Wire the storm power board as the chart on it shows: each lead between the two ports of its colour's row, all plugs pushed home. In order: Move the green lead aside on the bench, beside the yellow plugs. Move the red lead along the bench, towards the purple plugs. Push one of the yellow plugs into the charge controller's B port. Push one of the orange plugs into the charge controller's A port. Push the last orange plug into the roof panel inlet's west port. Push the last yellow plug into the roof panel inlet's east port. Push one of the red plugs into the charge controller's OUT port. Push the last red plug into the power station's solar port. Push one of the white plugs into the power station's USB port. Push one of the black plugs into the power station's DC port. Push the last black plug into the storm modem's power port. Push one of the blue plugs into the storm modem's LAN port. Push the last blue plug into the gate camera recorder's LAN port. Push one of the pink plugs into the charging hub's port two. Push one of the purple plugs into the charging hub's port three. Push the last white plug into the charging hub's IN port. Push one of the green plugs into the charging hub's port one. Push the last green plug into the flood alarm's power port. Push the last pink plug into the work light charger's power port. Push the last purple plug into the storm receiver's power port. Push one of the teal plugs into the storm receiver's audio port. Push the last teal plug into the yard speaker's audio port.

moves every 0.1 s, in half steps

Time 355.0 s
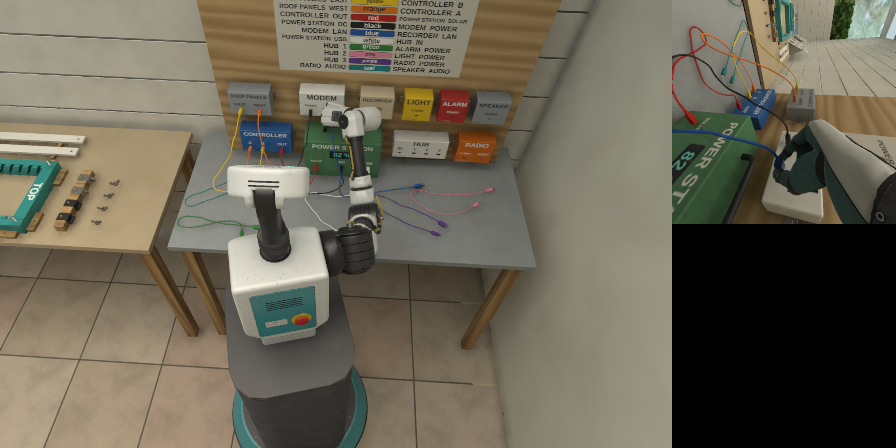C553 R496766567497565576401491504002t514534625i516559626m507545563r490543556l478542551e522778466

Rt502509497i502491497
Rm500500501
hold
R498496498i501491497r499500500
hold
hold
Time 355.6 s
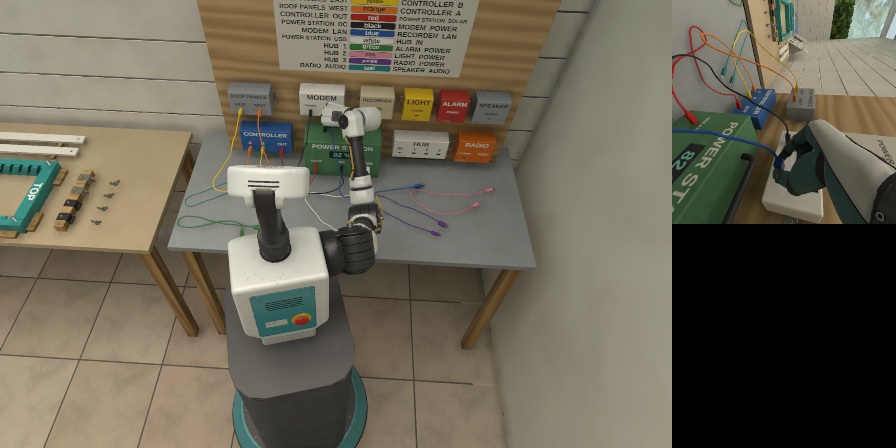C553 R496766567497564576401491504003t515534624i516559626m507545563r490543556l478542551e522778466

hold
R500496498
hold
hold
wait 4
R498496504498502488500
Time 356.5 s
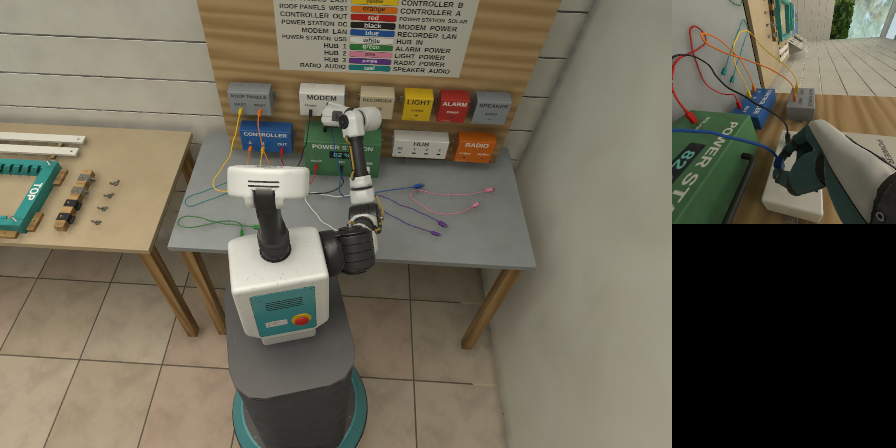C553 R496766567497564576401491504003t515534624i516559626m507545563r489543556l478542551e522778466

R498498510497502480500
R496496512498500484500t501510498i501490497
R498498508500500492500i501491497
R500496506
hold
